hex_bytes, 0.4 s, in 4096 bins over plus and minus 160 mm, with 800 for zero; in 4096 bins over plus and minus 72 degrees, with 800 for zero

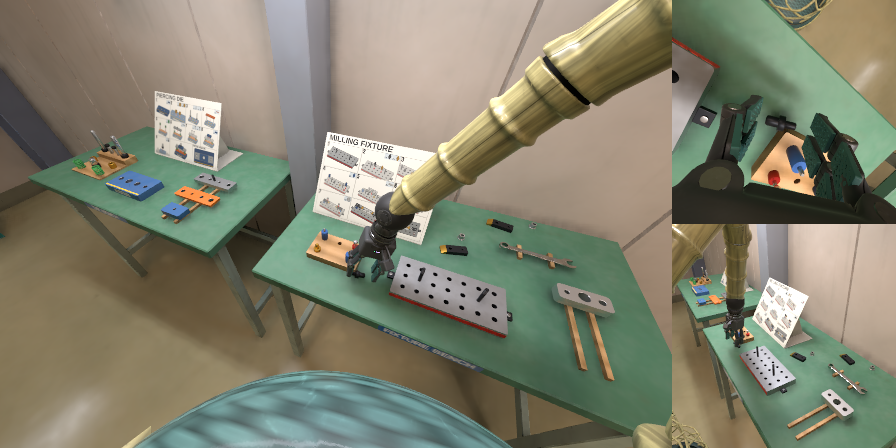R 76 588 415, -23 97 2, -97 -23 9, 61. Base. Camera 1503, 0 70 71, 100 0 0

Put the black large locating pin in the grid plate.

7F17FB88F7FF8087E075B800800800
